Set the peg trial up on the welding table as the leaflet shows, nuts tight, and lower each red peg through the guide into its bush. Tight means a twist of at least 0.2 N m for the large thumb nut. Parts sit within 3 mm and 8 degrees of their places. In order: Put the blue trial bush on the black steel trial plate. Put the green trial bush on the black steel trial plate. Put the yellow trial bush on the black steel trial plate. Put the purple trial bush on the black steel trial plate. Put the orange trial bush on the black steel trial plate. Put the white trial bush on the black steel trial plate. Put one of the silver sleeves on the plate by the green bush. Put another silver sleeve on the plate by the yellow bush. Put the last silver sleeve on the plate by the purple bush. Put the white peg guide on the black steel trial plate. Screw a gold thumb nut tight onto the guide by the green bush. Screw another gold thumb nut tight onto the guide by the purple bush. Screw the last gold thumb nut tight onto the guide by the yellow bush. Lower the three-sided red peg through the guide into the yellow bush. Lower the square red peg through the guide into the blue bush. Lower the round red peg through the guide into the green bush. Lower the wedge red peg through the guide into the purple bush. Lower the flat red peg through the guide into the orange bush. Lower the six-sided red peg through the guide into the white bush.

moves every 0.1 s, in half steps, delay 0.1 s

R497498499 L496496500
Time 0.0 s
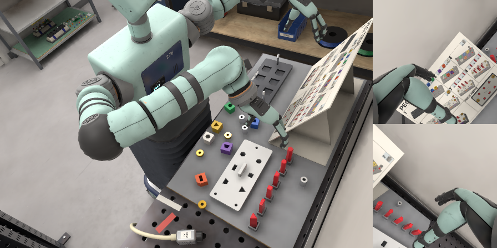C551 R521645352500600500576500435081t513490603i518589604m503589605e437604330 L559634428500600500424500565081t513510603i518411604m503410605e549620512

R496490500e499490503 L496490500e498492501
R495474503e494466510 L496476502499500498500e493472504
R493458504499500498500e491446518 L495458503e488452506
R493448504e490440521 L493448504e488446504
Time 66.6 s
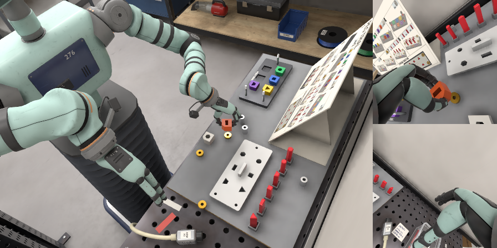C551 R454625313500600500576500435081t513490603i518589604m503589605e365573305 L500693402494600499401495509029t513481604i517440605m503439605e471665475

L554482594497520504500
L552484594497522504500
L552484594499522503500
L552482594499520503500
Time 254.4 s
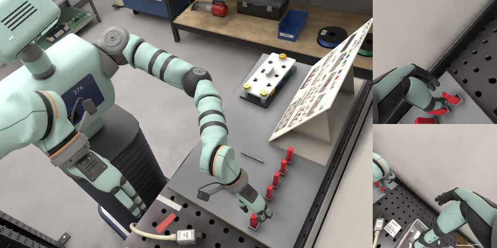C551 R447616305500600500576500435081t513490603i518589604m503589605e358583300 L509689318500600500418500557026t513480605i518442605m503441605e479648406

L499526503t500496500i500504500m500504500
L498516501t500496499i500501500m500501500
L496508502t500498500m500502500
L497502504t500499500i500501500
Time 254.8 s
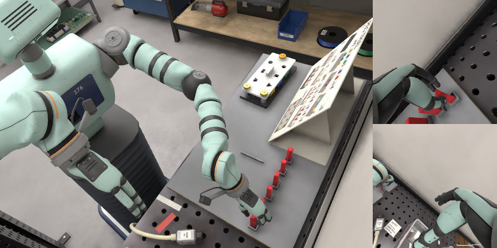C551 R447616305500600500576500435081t513490603i518589604m503589605e358583300 L509695318500600500418500557021t513477604i518444605m503443605e478651406

Lt500498500
Lt500501500i500499500
Lt500497500i500501500m500501500
Lt500499500m500502500
Lt500496500i500504500m500505500
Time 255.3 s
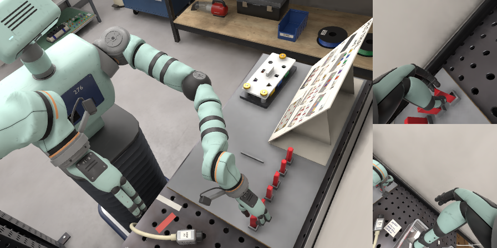C551 R447616305500600500576500435081t513490603i518589604m503589605e358583300 L509695318500600500418500557019t513476604i518444605m503444605e478651406

Lt500496500i500504500
Li500504500m500505500
Lt499496500i500504500m500505500
Lt499496500i500504500m500505500
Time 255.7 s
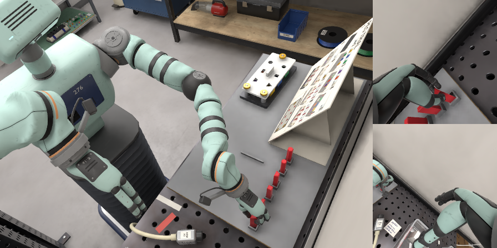C551 R447616305500600500576500435081t513490603i518589604m503589605e358583300 L509695318500600500418500557010t513472604i518448605m503450605e478651406

Li500504500m500505500
Lt500501500i500505500m500506500
Li500499500m500506500
L498496501t500494498i500501499m500501498
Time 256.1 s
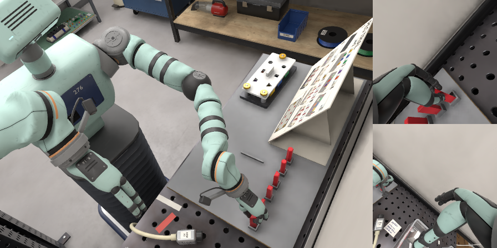C551 R447616305500600500576500435081t513490603i518589604m503589605e358583300 L509695318500600500418500557006t513472605i518452606m503454606e478651406

L498492501t500493498i500501499m500500498
L499486503i500503499m500501498
L497478504t500495499
L497472504
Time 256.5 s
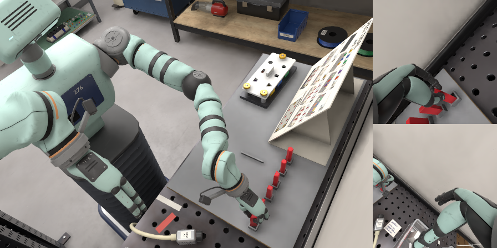C551 R447616305500600500576500435081t513490603i518589604m503589605e358583300 L509694318500600500418500557005t513470604i518452605m503453605e478651406

L499466503
L498464501
L496468502
L497478504
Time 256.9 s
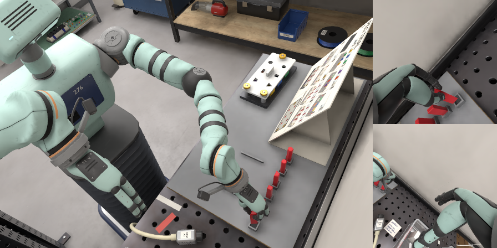C551 R447616305500600500576500435081t513490603i518589604m503589605e358583300 L509687318500600500418500557005t513470605i518452605m503453605e479648406

L499488503
hold
hold
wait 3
L500496504
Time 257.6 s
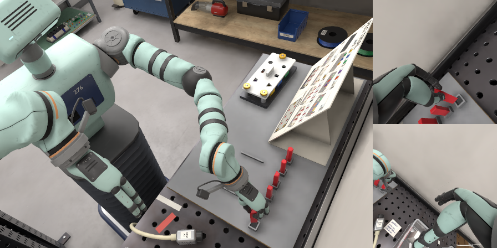C551 R447616305500600500576500435081t513490603i518589604m503589605e358583300 L509685318500600500418500557005t513470605i518452605m503453605e479647406

hold
hold
hold
L497486504
L497474504
